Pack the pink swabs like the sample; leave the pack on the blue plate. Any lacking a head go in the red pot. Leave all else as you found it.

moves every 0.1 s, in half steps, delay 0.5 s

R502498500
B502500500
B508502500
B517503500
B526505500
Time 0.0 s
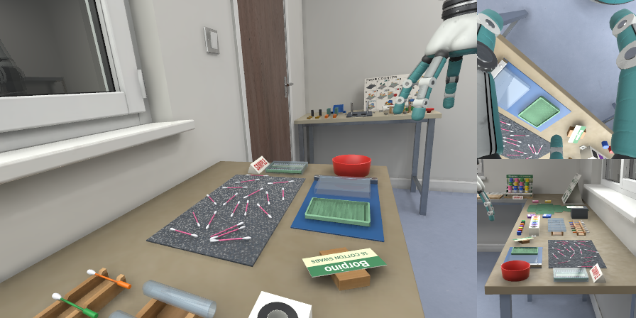C515 R600517364500600500443500418158t500410647i585472647m553573647r447573647l415472647e664379341

B533506500
B539507499
B544508499
B547508500
B549509500
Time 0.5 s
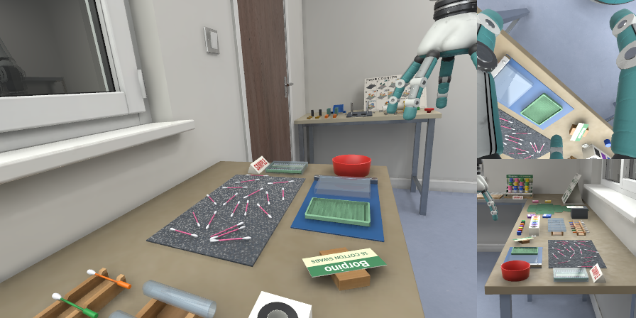C515 R596517365500600500443500418158t500410647i585472647m553573647r447573647l415472647e661379342

B551509500
B551509499
B548508499
B544508500
B540507500
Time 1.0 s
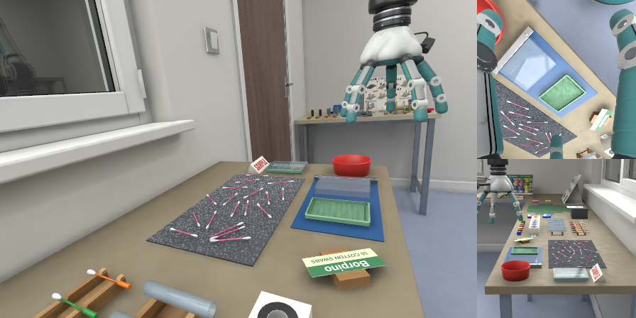C515 R571517377500600500443500418158t500410647i585472647m553573647r447573647l415472647e635379354

B535506500
B528505500
B520504500
B511502500
hold
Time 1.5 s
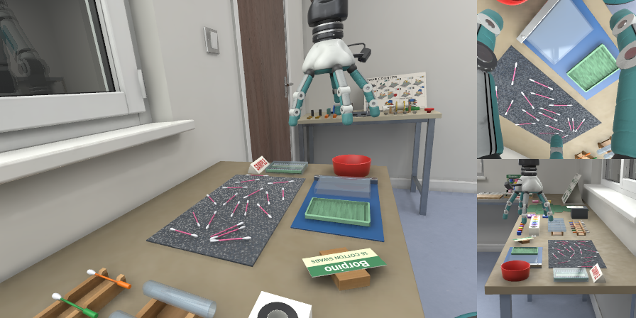C515 R548517388500600500443500418158t500410647i585472647m553573647r447573647l415472647e612379365

hold
hold
hold
hold
hold
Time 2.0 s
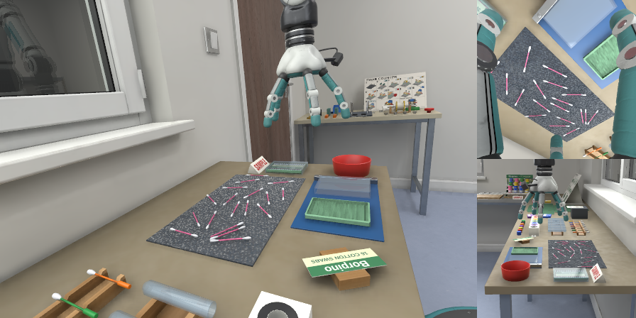C515 R539517392501600500443500418158t500410647i585472647m553573647r447573647l415472647e603378369

R504498500
hold
hold
hold
Ri503499499l497499499
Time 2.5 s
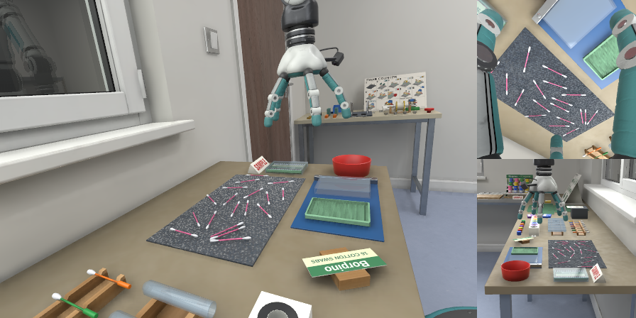C515 R539518392500600500443500418158t500410647i585472647m553573647r447573647l415472647e603379369

Ri511497495l489497495
Ri514496493l486496493
Ri521493486l479493486
Ri517494488l483494488
hold
Ri507498494l493498494
hold
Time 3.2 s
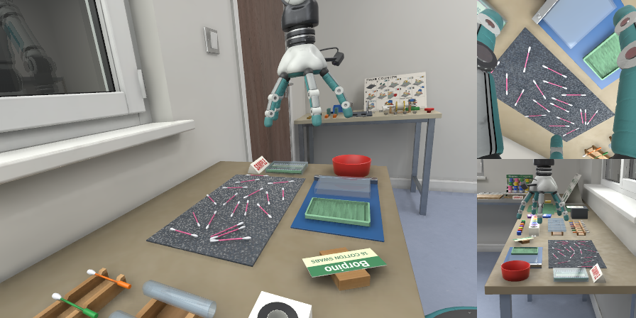C515 R539517392500600500443500418158t500410647i594470643m553573647r447573647l406470643e603379369

hold
R505486486500512498500i503499497l497499497
R509470467502526496500
R517450443505546492500
R526432424503564486500
R535422415501574484500
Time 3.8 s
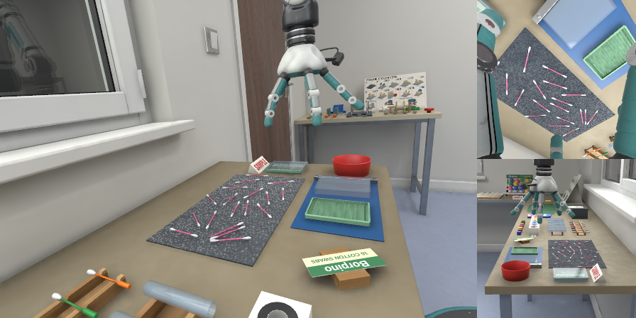C515 R539517392500600500443500418158t500410647i610464632m553573647r447573647l390464632e603379369

R543416411499582482500
R544422421495576484500
R537440443495556488500
R525462466497536492500
R513484485
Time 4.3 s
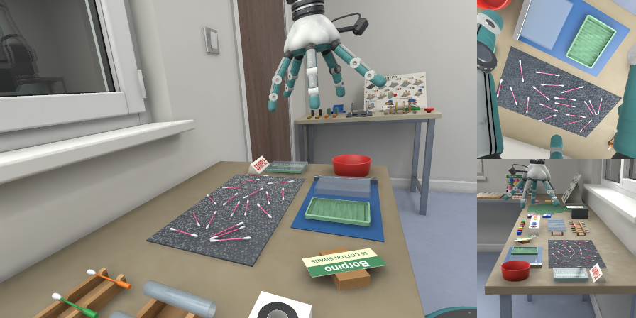C515 R545503375510600501412509454158t500410647i612464630m553573647r447573647l388464630e613372360

R504496498
R502498502498500500500
hold
R496504506t500503500i501500499m498498500r502497500l499500499
R483516513500500502500t500507500m496495500r504495500
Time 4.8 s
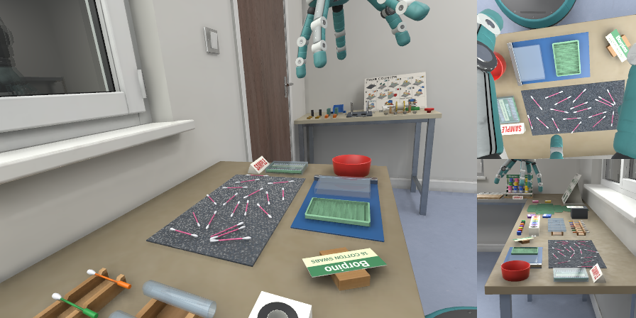C515 R553489361518598493402518497158t500410647i612464630m553573647r447573647l388464630e623368356

R462532525502502506500t500510500m495492500r505492500
R437552541505504510500t500511500m494491500r506492500
R416568551507504513500t500509500i502499498m494491500r506491500l498499498
R407576557507504513500t500507500m494491500r506491500
R407576559507504515500t500505500m494491500r506491500
